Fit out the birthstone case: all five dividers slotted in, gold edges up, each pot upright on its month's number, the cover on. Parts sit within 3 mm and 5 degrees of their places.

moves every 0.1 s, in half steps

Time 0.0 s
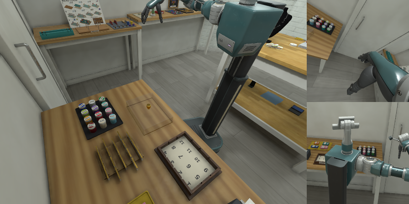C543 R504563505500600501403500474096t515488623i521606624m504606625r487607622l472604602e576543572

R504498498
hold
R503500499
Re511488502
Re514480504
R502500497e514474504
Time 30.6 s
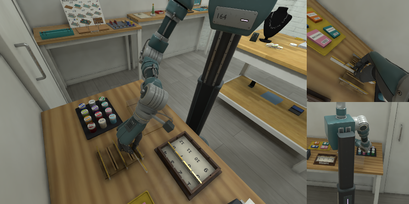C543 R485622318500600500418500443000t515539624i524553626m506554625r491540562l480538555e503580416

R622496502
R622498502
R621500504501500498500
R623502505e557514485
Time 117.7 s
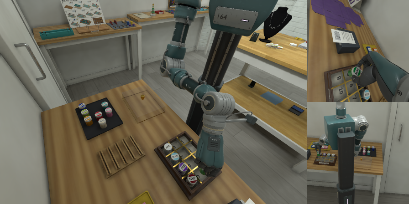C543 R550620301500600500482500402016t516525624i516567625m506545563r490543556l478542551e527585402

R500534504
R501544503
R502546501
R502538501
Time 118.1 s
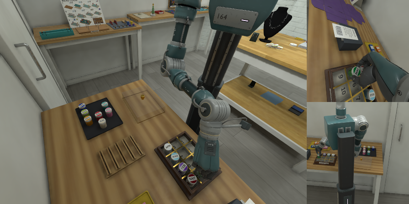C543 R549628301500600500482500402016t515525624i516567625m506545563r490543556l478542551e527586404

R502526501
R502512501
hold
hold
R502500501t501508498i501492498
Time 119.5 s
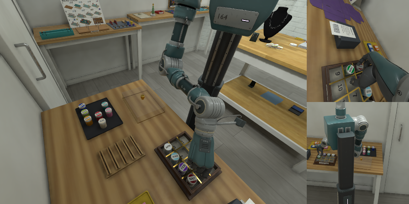C543 R543625304500600500482500402031t515515624i515578625m506544568r490541560l478541554e525586406

R407480552m500500506r500498504l501498505e428492553
R394488558r500498503l500500503e426488564
R392496561r500499503l500500503e427484570
R393498560m500500501e430478569
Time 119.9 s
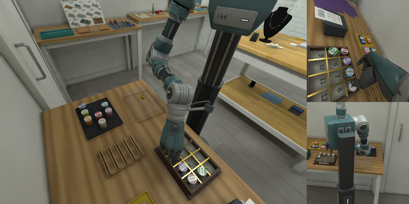C543 R521623317500600500482500402032t515514624i515579625m506544574r490539564l478540558e509584420

R393500560r500500502e432472568
R393500560r500500502e434466569
R391502559500502500500e436460566
R391500559r500501501
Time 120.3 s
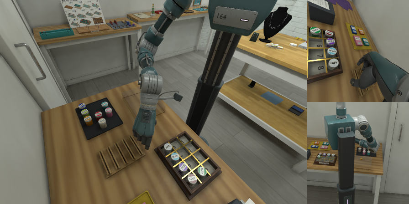C543 R500623328500600500482500402032t515514624i515579625m506544574r490539566l478539559e495577434

R392500561
R392500561
R392500561
R393500560
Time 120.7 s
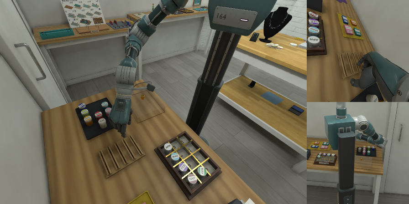C543 R477623341500600500482500402032t515514624i515579625m506544574r490540566l478539559e484566447

R393502560
R396506559498500499500
R403510554
R418514547
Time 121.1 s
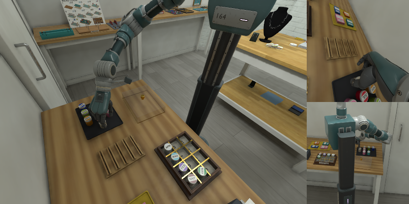C543 R454625354501600499482499402032t515514624i515579625m506544574r490540566l478539559e477555454

R446518532
R469518518
R489512510
hold
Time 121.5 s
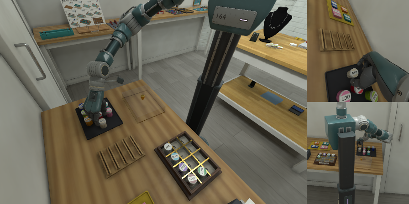C543 R445628358501600499482499402032t515514624i515579625m506544574r490540566l478539559e476553455

R504500500
hold
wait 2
R500508500t500505500i500495500
R497518501501500503500
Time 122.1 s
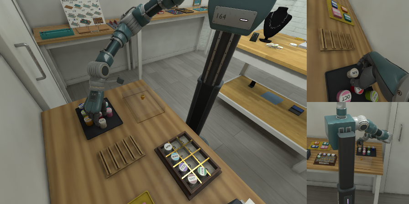C543 R445629358501600499482500402031t515515624i515578625m506544574r490540566l478539559e476553454

R500522500t500505500
R502518501t500504500i500496500
R504510500t500504500i500496500
Rt500504500i500496500
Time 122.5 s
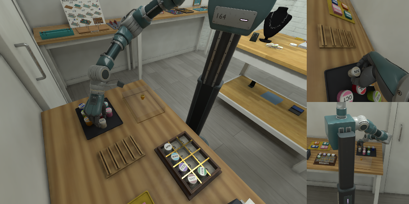C543 R444633358500600500482500402022t516520624i515572625m506544574r490540566l478539559e477555453

Rt499504500i499496500
Rt499504500i499496500
Rt500504500i500496500
R503494499t500501500i500499500
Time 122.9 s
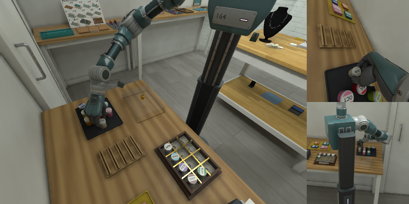C543 R444633358500600500482500402017t515524625i515569626m507543574r490540566l478539559e477555453

R506472499t501505499i501495499r500500499
R512446496t501509498i501491498m500500497r500500497l501500498
R537434483t501511497i502488497
R567436469m500500497r500500497l501501497
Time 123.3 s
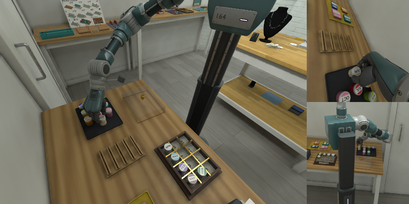C543 R447624357500600500482499402016t515525624i515568625m507544572r490540564l479539558e476552455

R595452456t501511497i502488497m500500497r500500497
R612470448i501488497m500500497r500500497l500500498
R621484444m500500497r500500497l500500498
R622492443m500500497r500500497l500500498
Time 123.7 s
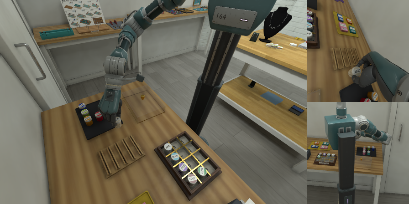C543 R466617348499600500482500402016t515525624i515568625m507544568r490540561l479540555e479558452

R622496443501498498500
R621498444m500500497r500501498l500501498
R623500446
R623500446
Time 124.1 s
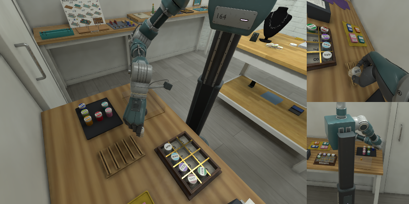C543 R495617334500600500482500402016t515525624i515568625m507544565r491541558l479541553e489571440

R621498444m500501498r499501499l500501498
R621498444
R621500444
R620502446r500501499
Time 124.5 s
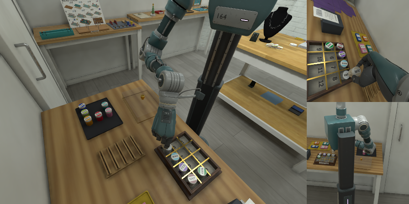C543 R520617322500600500482500402016t515525624i515568625m507545563r490541557l478542551e503581425

R611504450499500502500
R597506455
R573510468
R548510481
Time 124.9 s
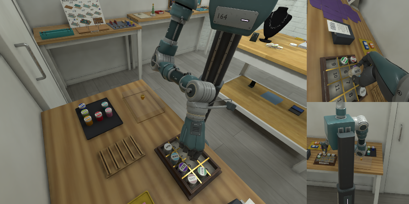C543 R540619312500600500482500402016t515525624i515568625m507545563r490542556l478542551e517585413

R521508492
hold
R502500501
hold
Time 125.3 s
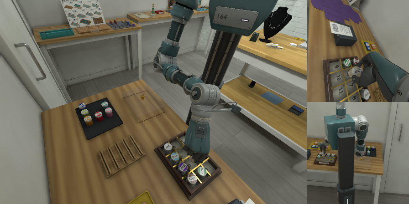C543 R543620311500600500482500402016t515525624i515568625m507545563r490542556l478542551e519586412

R504502500
R503516502
R503534502e496500502
R502546501
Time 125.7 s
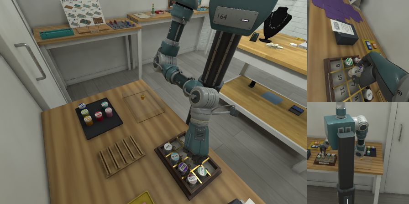C543 R543623312500600500482500402016t515525624i515568625m507545563r490542556l478542551e518586413

R502546501
R503538502
R503526502
R502514501
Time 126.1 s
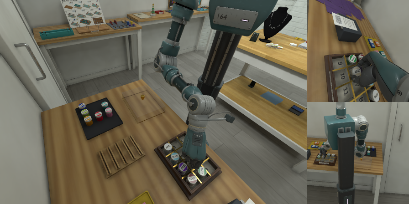C543 R543632312500600500482500402016t515525624i515568625m507545563r490542556l478542551e519586414

R502504501
hold
hold
R503500499t500509498i501491498r500501500
R503502499t500503500i500497500
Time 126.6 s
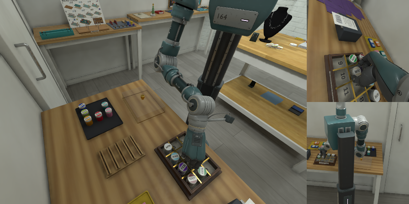C543 R543632312500600500482500402016t515525624i515567625m507545563r490542556l478542551e519586414

Rt500499500i500501500r500499500
Rt500499500i500501500r500499500
Rt500499500i500502500
R502496501t500498500i500503500
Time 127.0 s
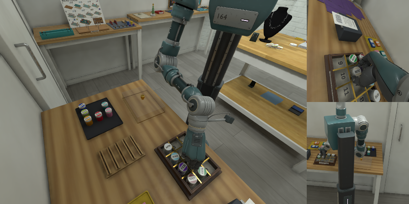C543 R543632312500600500482500402019t515523624i515569625m507545563r490542556l478542551e519586414

R499480502t500494500i500506500m500500502r500500501l500499501
R490462508t500491500i500509500m500499506r500498503l501497503
R462460523t500493500r500499506l500499504
R430466538m500500506l500499503
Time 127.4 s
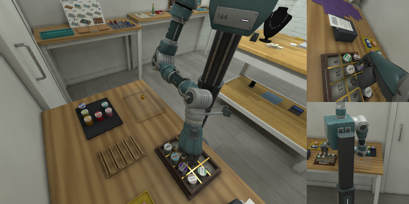C543 R537625315500600500482499402031t515515624i515578625m507544568r490540561l478540554e516586416

R404478553m500500506r500500503l500500506
R393488560501500498500r500500502
R390494560r500500502e421464568
R390498560r500500502
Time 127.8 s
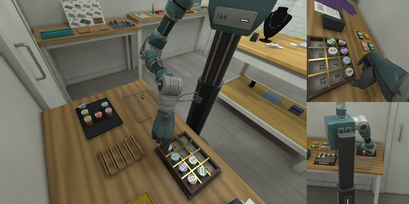C543 R514623327500600500482500402032t515514624i515579625m507544573r490540564l478539559e501580430

R390500560r500500502
R390500560r500500502
R390500560
R390500560m499500501
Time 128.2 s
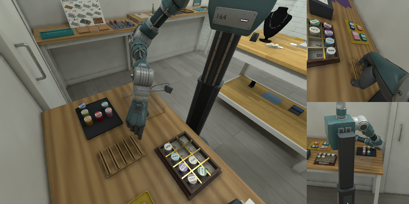C543 R493623339500600500482500402032t515514624i515579625m507544574r490540566l478539559e488569444

R390500560
R389498562
R389498562
R390500560
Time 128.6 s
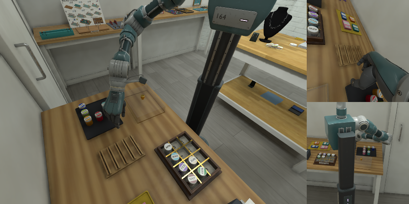C543 R469623352501600500482500402032t515514624i515579625m506544574r490540566l478539559e478555455

R390502560
R393504560
R403508554
R418512547
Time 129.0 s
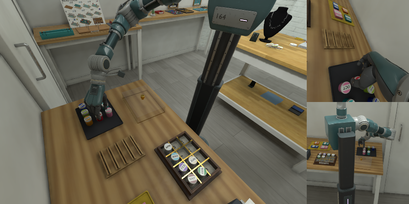C543 R446624364500600500482500402032t515514624i515579625m506544574r490540566l478539559e473544460

R445518534
R470520521
R489514510
hold
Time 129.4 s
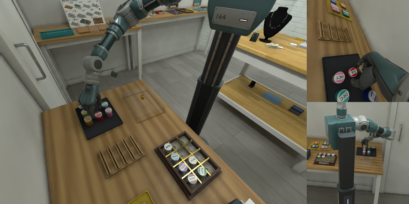C543 R436628369500600500482500402032t515514624i515579625m506544574r490540566l478539559e472545459

hold
hold
hold
R506510499t500503500i500497500
R507522500t500505500i500495500
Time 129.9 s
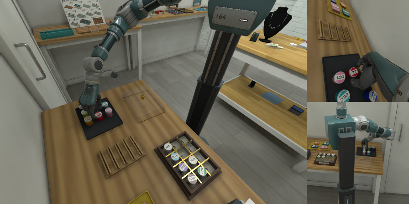C543 R437630369500600500482500402031t515515624i515578625m506544574r490540566l478539559e473545459

R507524500t500505500i500495500
R504520500t500504500i500495500
R504512500t500504500i500495500
Rt500504500i500495500
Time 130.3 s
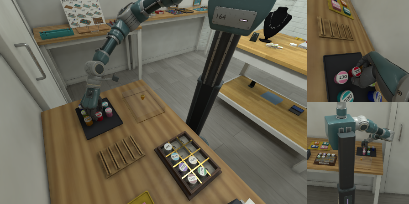C543 R437633369500600500482500402022t515520624i515572626m506543574r490540566l478539559e474548457

Rt500504500i500494500
Rt500504500i500494500
Rt500504500i500494500
R504492500t500501500i500498500
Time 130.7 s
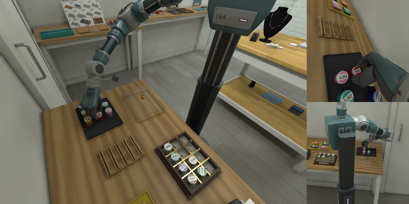C543 R437633369500600500482500402018t515523625i515568626m506543574r490540566l478539559e474548457

R506470499t500505499i500494498m500500499r500500499
R512446496t500509498i501490497m501500497r500500497l501500498
R538434482t501512497i502488496
R568436468i502490497m500500497r500500497l501501497
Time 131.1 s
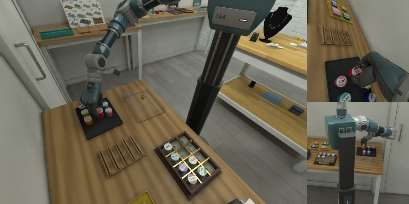C543 R442623367500600500482500402016t515524624i515566625m507544572r490540563l479540557e472543460

R596450454t501512497i502489497m500500497r500500497
R613468446m500500497l500500498
R622484443m500500497r500500497l500500498
R622494443
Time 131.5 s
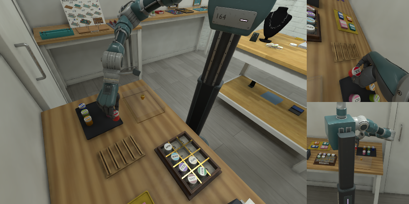C543 R466617355500600500482500402016t515524624i516567625m507544568r490540560l479540555e474547459

R624498444m500500497r500500497l500501498
R624498444
R622498443m500500497r500501498l500501498
R622498443
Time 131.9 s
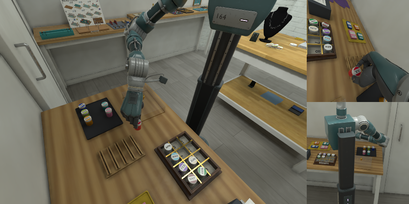C543 R491617343500600500482500402016t515524624i516567625m507544565r490541558l478541553e482562450

R624500444
R624498444m500501498r499501499l500501499
R622500443
R621500444
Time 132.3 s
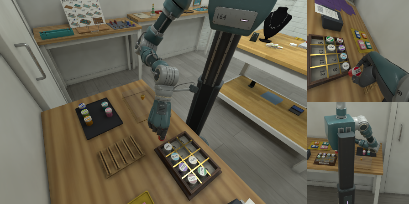C543 R517617331501600500482500402016t515524624i516567625m506545563r490542557l478542552e495576435

R612504451r500501499l500500499
R597506455
R573508468
R546510480
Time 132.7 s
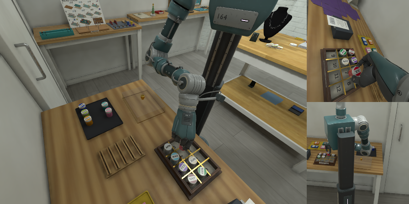C543 R535618322500600500482500402017t515524624i516567625m506545563r490543556l478542551e508584423

R524508492
hold
hold
hold
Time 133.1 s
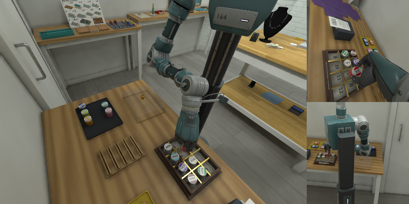C543 R537619322501600500482500402017t515524624i516567625m506545563r490543556l478542551e510584422

R503518499e494496501
R503536499499500502500
R500548500
R502548501
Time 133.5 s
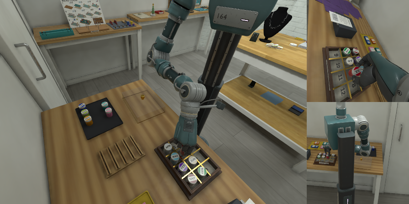C543 R536626321500600500482500402017t515524624i516567625m506545563r490543556l478542551e510584422

R504540500
R504528500
Rt502512498r500501500
R502504501
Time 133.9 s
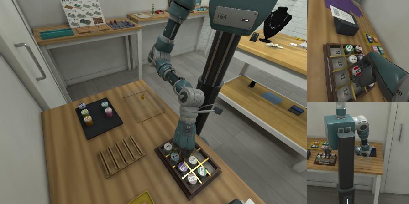C543 R537632321500600500482500402017t515524624i516567625m506545563r490543556l478542551e512585423

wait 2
Rt501509498i501492498
R502500501t500503499i500497499
Rt500499500i500501500
Rt500499500i500501500
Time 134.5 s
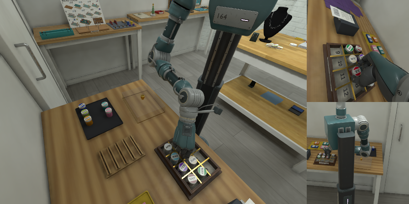C543 R536632321500600500482500402017t516524624i516568625m506545563r490543556l478542551e512585423

Rt500498500i500502500
R503498499t500498500i500502500
R499482502t500494500i500506500m500500502r500499501l500499501
R492462505t500492500i500509500m500499506r500500503l501497503
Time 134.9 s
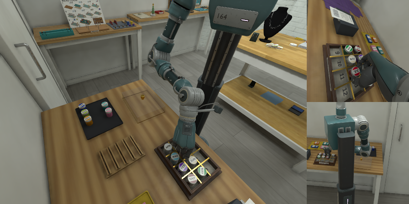C543 R536630321500600499482500402024t516519624i515573625m506545564r490543556l478542551e511585423

R463458517t499494500r500499505l500499504
R433466531m500500506r500497505l501498504
R406478542m500500506r500498506l501499505
R394486546r500500503l501499504e425458554
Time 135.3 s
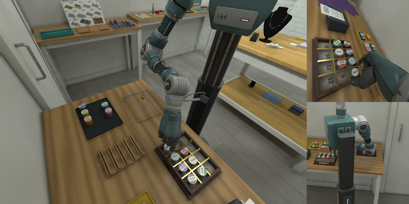C543 R520623328500600499482499402032t515515624i515579625m506544572r490540563l479539557e502581430

R390494549m500500503r500501503l500500504
R389496548r500500502l500500502
R390498549m500500501
R390500549
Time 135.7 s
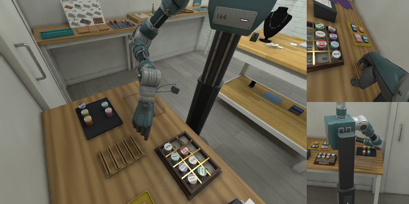C543 R496623339500600500482500402032t515514624i515579625m506544574r490541565l479539560e488570443

R390500549
R388500549
R388498549
R390498549
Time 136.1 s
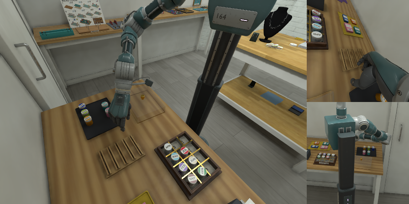C543 R472623349500600500482500402032t515515624i515579625m506544574r490541566l479539560e478556452

R390498549
R390498549
R390498549
R392500550
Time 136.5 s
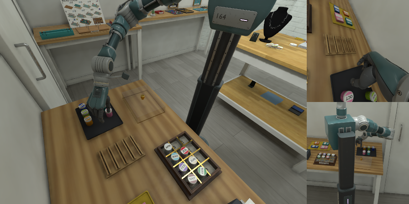C543 R451623358500600500482500402032t515515624i515579625m506544574r490541566l479539560e472545457

R392502550
R395504549
R405508544
R422514536
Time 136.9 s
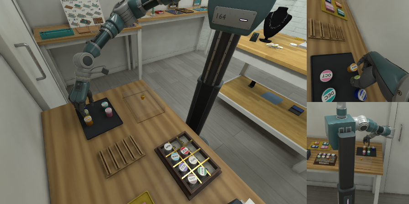C543 R425624370500600500482500402032t515515624i515579625m506544574r490541566l479539560e470542456

R447518523
R471520515
R490512508
R501504503
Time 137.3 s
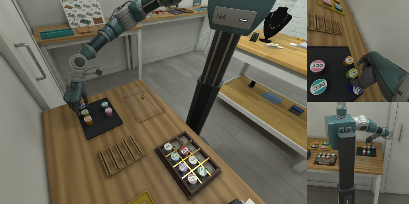C543 R419628372500600500482500402032t515515624i515579625m506544574r490541566l479539560e471546452

R504498500500500500500
R504498500
hold
R503500499t500503500i500498500
R503510502t500505500i500495500
